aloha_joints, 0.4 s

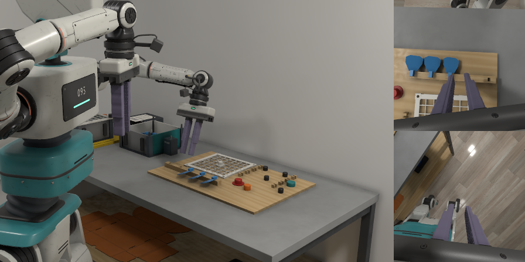R joints 136 45 -98 113 -50 100 -110, 330 -174 1189, 0 0 -100, 0 -100 0, 26. L joints 58 90 -64 99 -71 89 -102, 334 440 941, -13 -33 -93, -94 34 1, 23. Torso joints 391. Base. Camera 761 -1284 1521, -21 94 -27, 97 23 2
[1.018, 1.570, -1.119, 1.723, -1.231, 1.556, -1.780, 0.18, 2.382, 0.777, -1.711, 1.974, -0.871, 1.744, -1.922, 0.20, 0.391, 0.000, 0.000, 0.000]

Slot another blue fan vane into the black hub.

[1.016, 1.410, -1.113, 1.607, -1.243, 1.636, -1.916, 0.18, 2.382, 0.777, -1.711, 1.974, -0.870, 1.744, -1.922, 0.20, 0.391, 0.000, 0.000, 0.000]
